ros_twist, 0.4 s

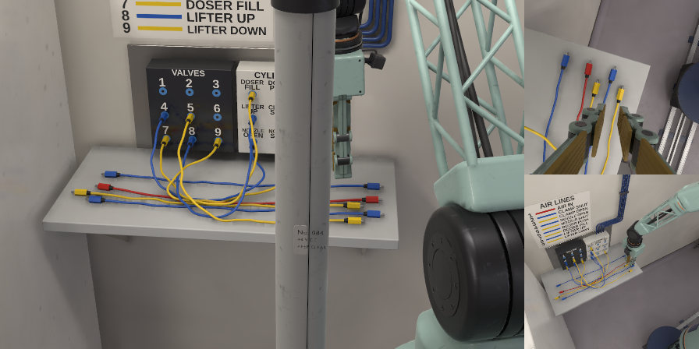R 717 175 129, 1 -6 -100, -99 -14 0, 22. Camera -681 175 856, 87 10 -48, 10 -99 -1

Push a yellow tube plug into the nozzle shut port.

twist: {linear: {x: -0.032, y: -0.041, z: -0.134}, angular: {x: 0.01, y: 0.02, z: -0.34}}
gripper: {position: 0.022}
